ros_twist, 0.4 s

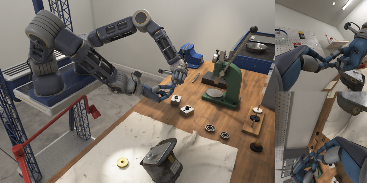R 802 30 227, 51 84 15, 65 -27 -71, 0, tips 13 31 104, 13 49 105, 6 37 56, -8 34 50. L 810 47 232, 19 -89 -42, -40 32 -86, 0, tips 13 -31 105, 13 -47 106, 5 -36 61, -8 -35 54. Camera 1123 -674 704, -48 70 -54, 83 56 -1

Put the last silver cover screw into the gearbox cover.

right_twist: {linear: {x: 0.000, y: 0.000, z: 0.000}, angular: {x: 0.00, y: 0.00, z: 0.00}}
right_gripper: {position: 0.000}
right_thumb: {thumb_x: 0.000, thumb_y: 0.000, thumb_z: 0.000}
right_index: {index_x: 0.000, index_y: 0.000, index_z: 0.000}
right_middle: {middle_x: 0.000, middle_y: 0.000, middle_z: -0.003}
right_ring: {ring_x: 0.000, ring_y: 0.003, ring_z: -0.004}
left_twist: {linear: {x: 0.000, y: 0.000, z: 0.000}, angular: {x: 0.00, y: 0.00, z: 0.00}}
left_gripper: {position: 0.003}
left_thumb: {thumb_x: -0.001, thumb_y: 0.015, thumb_z: 0.002}
left_index: {index_x: -0.002, index_y: -0.017, index_z: 0.002}
left_middle: {middle_x: 0.000, middle_y: 0.000, middle_z: 0.000}
left_ring: {ring_x: 0.000, ring_y: 0.000, ring_z: 0.000}
